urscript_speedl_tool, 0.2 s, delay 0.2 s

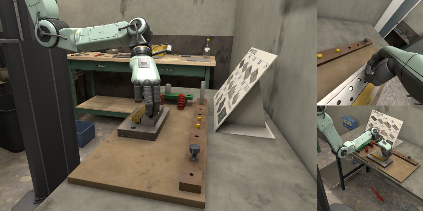R -22 226 615, 1 100 0, 14 0 -99, 17, tips 19 37 149, 31 73 150, 8 73 149, -13 51 67. Base. Camera 321, 0 33 94, 100 -2 0

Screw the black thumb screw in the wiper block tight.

speedl(in_tool([0.001, -0.002, 0.000, -0.01, 0.00, 1.59]), a=5)
rq_move(250)
set_thumb([0.000, 0.000, 0.000])
set_index([0.000, 0.000, 0.000])
set_middle([0.000, 0.000, 0.000])
set_ring([0.000, 0.000, 0.000])
set_base([0.000, 0.000, 0.00])
